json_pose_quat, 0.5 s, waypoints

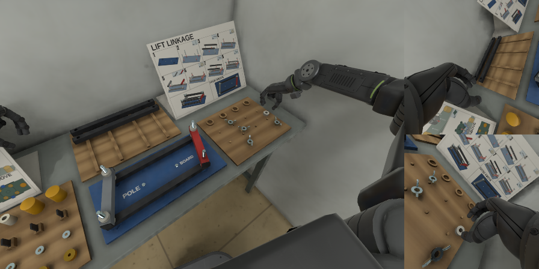R 556 -477 65, -1 1 -100, 90 43 0, 32, tips 12 17 105, 20 61 105, 5 62 106, -9 34 55, -18 33 50. L 516 288 224, 0 0 -100, -95 32 0, 27, tips 12 -19 105, 20 -59 105, 6 -59 106, -8 -34 55, -17 -32 50. Base. Head -20 50. Camera 126 -28 541, 60 -22 -77, -34 -94 0
{"right": {"position": [0.556, -0.477, 0.065], "rotation": [0.004, -0.534, -0.846, -0.002], "gripper": 0.032, "thumb": [0.012, 0.017, 0.105], "index": [0.020, 0.061, 0.105], "middle": [0.005, 0.062, 0.106], "ring": [-0.009, 0.034, 0.055], "little": [-0.018, 0.033, 0.050]}, "left": {"position": [0.516, 0.288, 0.224], "rotation": [0.000, 0.582, -0.813, 0.002], "gripper": 0.027, "thumb": [0.012, -0.019, 0.105], "index": [0.020, -0.059, 0.105], "middle": [0.006, -0.059, 0.106], "ring": [-0.008, -0.034, 0.055], "little": [-0.017, -0.032, 0.050]}, "base": [0.000, 0.000, 0.000], "head": [-0.352, 0.869]}

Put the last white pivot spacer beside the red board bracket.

{"right": {"position": [0.559, -0.481, 0.022], "rotation": [0.002, -0.538, -0.843, -0.002]}, "left": {"middle": [0.006, -0.058, 0.106]}}
